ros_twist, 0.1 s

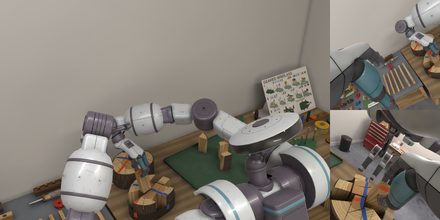R 617 217 221, -22 -10 -97, -95 -22 24, 37, tips 22 29 153, 30 87 155, 6 87 154. L 434 475 515, 0 0 -100, -100 0 0, 119, tips 21 14 152, 30 -130 154, 6 -130 154. Base. Camera -607 812 1368, 73 -44 -52, -52 -85 -1

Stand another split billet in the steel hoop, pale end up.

right_twist: {linear: {x: 0.006, y: -0.010, z: -0.042}, angular: {x: 0.05, y: -0.01, z: 0.00}}
right_gripper: {position: 0.022}
right_thumb: {thumb_x: 0.000, thumb_y: 0.000, thumb_z: 0.000}
right_index: {index_x: 0.000, index_y: 0.000, index_z: 0.000}
right_middle: {middle_x: 0.000, middle_y: 0.000, middle_z: 0.000}
left_twist: {linear: {x: 0.000, y: 0.000, z: 0.000}, angular: {x: 0.00, y: 0.00, z: 0.00}}
left_gripper: {position: 0.119}
left_thumb: {thumb_x: 0.000, thumb_y: 0.000, thumb_z: 0.000}
left_index: {index_x: 0.000, index_y: 0.000, index_z: 0.000}
left_middle: {middle_x: 0.000, middle_y: 0.000, middle_z: 0.000}
cmd_vel: {linear: {x: 0.000, y: 0.000}, angular: {z: 0.00}}
